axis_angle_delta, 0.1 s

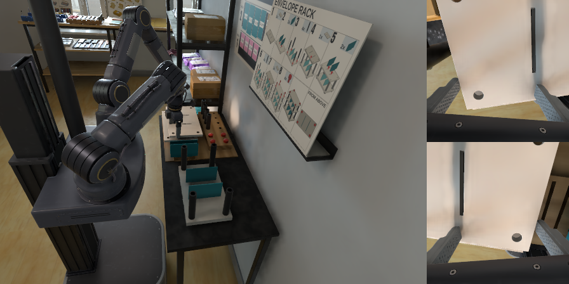R 314 300 76, -3 7 -100, 23 -97 -8, 110. L 310 498 77, -2 -7 -100, -20 -98 7, 110. Base. Camera 250 -751 772, 21 78 -59, 98 -19 9

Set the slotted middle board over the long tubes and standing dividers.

right position: 0.0 0.4 1.4; rotation: 0.57 -0.29 0.76 0.7
left position: 0.0 -0.6 1.3; rotation: -0.79 -0.06 -0.61 0.9
base: 0.0 0.0 0.0
